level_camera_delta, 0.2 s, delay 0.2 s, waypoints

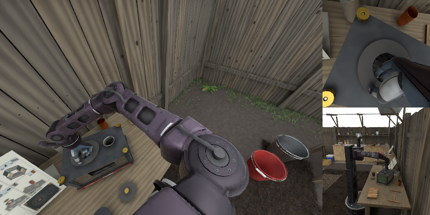R -373 540 167, 10 74 -67, -6 68 73, 11, tips 14 33 101, 20 58 105, 4 57 106, -8 36 47, -18 35 42. Base. Head -52 46. Camera 1434, 0 72 70, 100 0 0

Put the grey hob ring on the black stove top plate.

R500501500501500499528t499479503i500506500m501508500r500498507l500498506 B500500500
